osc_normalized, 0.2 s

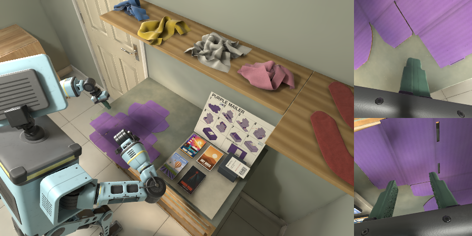R 452 -159 910, 37 0 -93, -2 100 -1, 52. L 541 247 893, 16 -38 -91, -63 67 -39, 0. Base. Camera 103 -748 2015, 47 40 -79, 65 -76 1

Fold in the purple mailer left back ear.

[-0.101, 0.080, 0.029, 0.001, 0.033, 0.000, -0.07, 0.025, 0.000, 0.025, -0.132, 0.101, 0.133, 1.00, 0.000, 0.000, 0.000]
